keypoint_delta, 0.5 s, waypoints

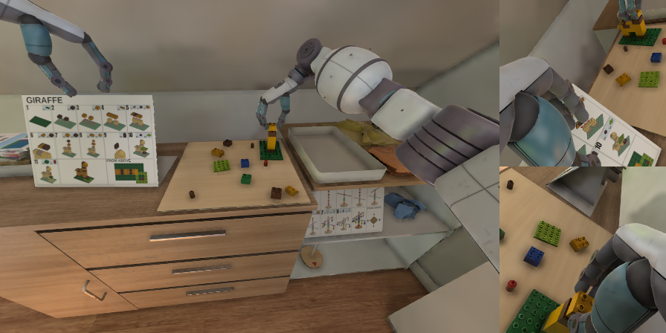R 90 259 633, -1 100 1, -100 -1 -2, 25, tips 21 34 153, 29 80 154, 6 80 154. L -400 83 446, 0 100 -2, -60 -1 -80, 46, tips 22 -25 153, 29 -91 154, 5 -91 154. Base. Camera 1248, 0 59 80, 100 0 0

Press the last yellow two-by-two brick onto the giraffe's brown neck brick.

R502505499484499500513500501t502528491i500482494m500489496 L500500500t500500500i500500500m500500500 B500500500
